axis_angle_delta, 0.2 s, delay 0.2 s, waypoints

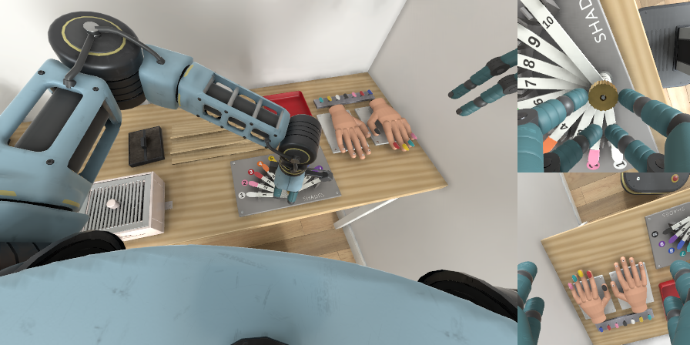R 385 -352 1163, 0 0 -100, 0 100 0, 112, tips 19 -66 131, 19 66 131, -19 66 131, -19 -66 131. L 324 -45 883, 0 0 -100, -99 12 0, 25, tips 19 20 131, 19 -21 131, -19 -9 131, -19 9 131. Base. Head 6 63. Camera 116 5 1377, 45 5 -89, 11 -99 0

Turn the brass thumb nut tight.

right position: -0.1 -0.1 0.0
left position: 0.0 0.0 0.0; gripper: 0.3; thumb: 0.0 -0.7 -0.2; index: 0.0 1.1 -0.3; middle: 0.0 0.9 -0.4; ring: 0.0 -0.9 -0.4
base: 0.0 0.0 0.0
